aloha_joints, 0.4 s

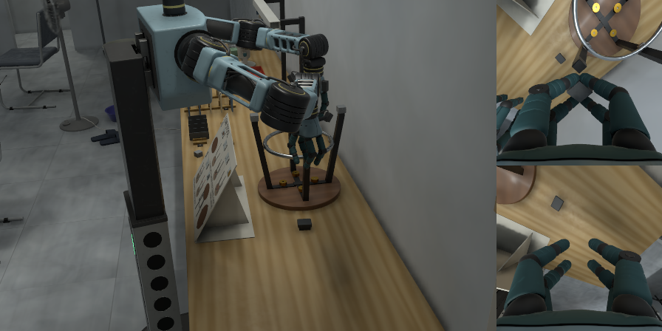R joints 64 68 -85 130 -109 84 -45, 344 -235 296, -3 -4 -100, 31 -95 3, 25, tips 18 -21 131, 19 21 131, -19 21 131, -19 -21 131. L joints 73 2 -81 81 -108 96 110, 438 -70 351, 0 0 -100, 83 56 0, 0, tips 19 7 130, 19 -7 130, -19 -6 130, -19 7 130. Torso joints 918. Base. Camera -217 -1565 1025, 25 85 -46, 95 -31 -5
[1.280, 0.040, -1.405, 1.407, -1.890, 1.670, 1.917, 0.00, 0.019, 0.007, 0.130, 0.019, -0.007, 0.130, -0.019, -0.006, 0.130, -0.019, 0.007, 0.130, 1.115, 1.187, -1.484, 2.265, -1.911, 1.470, -0.791, 0.23, 0.018, -0.021, 0.131, 0.019, 0.021, 0.131, -0.019, 0.021, 0.131, -0.019, -0.021, 0.131, 0.918, 0.000, 0.000, 0.000]

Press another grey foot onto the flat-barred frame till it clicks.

[1.231, 0.126, -1.434, 1.518, -1.914, 1.635, 1.928, 0.00, 0.018, -0.027, 0.100, 0.019, 0.039, 0.075, -0.019, 0.041, 0.075, -0.019, -0.038, 0.075, 1.115, 1.187, -1.484, 2.265, -1.911, 1.470, -0.791, 0.23, 0.018, -0.021, 0.131, 0.019, 0.021, 0.131, -0.019, 0.021, 0.130, -0.019, -0.021, 0.131, 0.918, 0.000, 0.000, 0.000]
